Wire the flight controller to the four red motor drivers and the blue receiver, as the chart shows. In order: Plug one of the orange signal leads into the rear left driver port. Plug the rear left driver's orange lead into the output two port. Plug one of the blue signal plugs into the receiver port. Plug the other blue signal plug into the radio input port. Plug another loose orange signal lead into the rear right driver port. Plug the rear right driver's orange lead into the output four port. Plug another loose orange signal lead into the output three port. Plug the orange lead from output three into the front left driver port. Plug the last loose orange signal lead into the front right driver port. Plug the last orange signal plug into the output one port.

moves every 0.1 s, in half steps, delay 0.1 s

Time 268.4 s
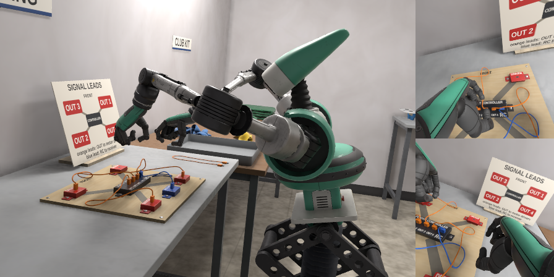C510 R474576612478594473407488534014t517528607i517570608m506544574r490541566l478539560e557510682 L453568574528592529593467515012t518472606i517434608m506456574r490460566l479461560e509527492

R546508539502536489500t501506497i502491496m500500497r500500498l500501498 L546488541509472475500
R546508539502536489500t500500499i500498499m500500499r500499500l501500500 L546490541507472478500
R546508539502536489500t501506498i501494498m500500498r500500498l501500499 L546490539507472478500
R544506539502538489500t500497502i499503502m500500502r500500501l500500501 L546488539509472475500
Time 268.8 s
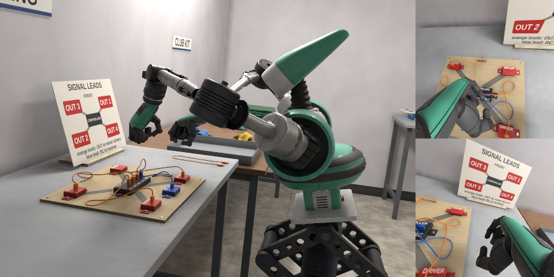C510 R483577621478595479419494558008t518530605i518563605m506544573r490540565l479539559e560510685 L463566583536584541581450531012t518472606i517434608m506456574r490460566l479461560e507524496

R544506539502538489500i499503502e503512512 L544490539509472475500
R544508539502536489500l500500501 L539496536507472478500
R544510541502536489500 L534502531505474478500e496496511
R544506541502538489500 L525506519506482482500e499494506
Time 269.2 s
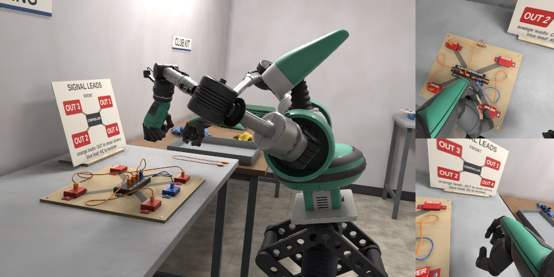C510 R493579629479597485437498578012t518528606i517566608m506544574r490540566l478539560e561511687 L472564592539575553563436543012t518472606i517434608m506456574r490460566l479461560e506523500

R546506539500538490500 L514508507504488489500
R545508537499536488500 L505506503503494495500
R544506539501536487500
R544506541502536489500 L500500500
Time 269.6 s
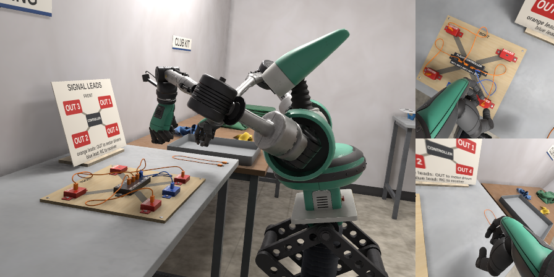C510 R502580638483598491460502592012t518528607i517566608m506544574r490540566l479539560e564511689 L476565595540570560552429548012t518472606i517434608m506456574r490460566l479461560e506522501

R544506539502536489500
R544506539502538489500
R544506539502538489500
R544508541502536489500
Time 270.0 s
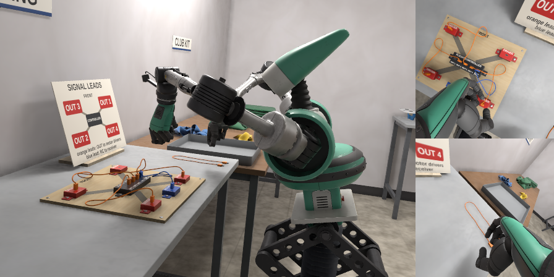C510 R512581647488599495487503599013t518528607i517566608m506544574r490540566l479539560e567512691 L476565595540569560552429547012t518472606i517434608m506456574r490460566l479461560e506522500

R542508540500536490500
R537512537500536492500e514506509
R532518532502536491500
R521530520502536491500
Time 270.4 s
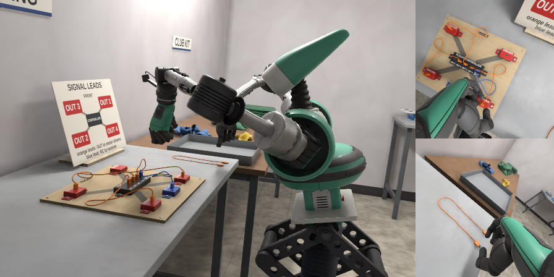C510 R521584656494600498514503599013t518528607i517566608m506544574r490540566l479539560e571514694 L476565595540569560553429547012t518472606i517434608m506456574r490460566l479461560e506522500

R510538510502532491500
R503534503501524494500
R500524500501516496500
R502512500500508498500
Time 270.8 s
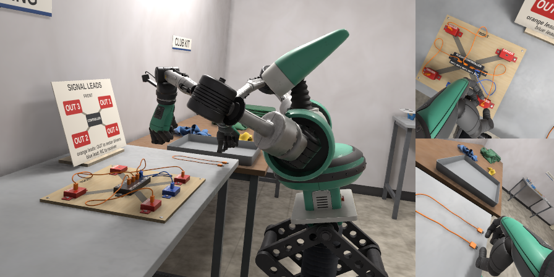C510 R524591659499600500536500593013t518528607i517566608m506544574r490540566l479539560e567516694 L476565595540569560553429547012t518472606i517434608m506456574r490460566l479461560e506522500

R502504500
hold
hold
hold
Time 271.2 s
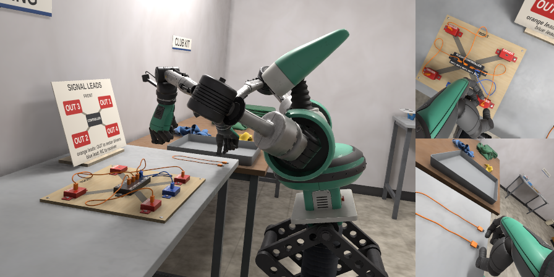C510 R524592659500600500539500592013t518528607i517566608m506544574r490540566l479539560e566517693 L476565595540570560553429547012t518472606i517434608m506456574r490460566l479461560e506522500

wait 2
R500512502500498500500
R498526502500496502500
R497540505502494502500
R497548505502494502500e483510496
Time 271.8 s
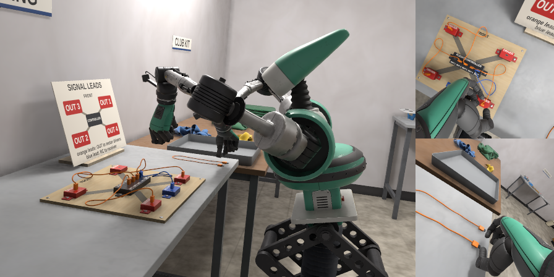C510 R524595659500600500538500592013t518528607i517566608m506544574r490540566l479539560e565518694 L476565595540570560553429547012t518472606i517434608m506456574r490460566l479461560e506522500

R498544502
R500532500
R502520500
R502510500
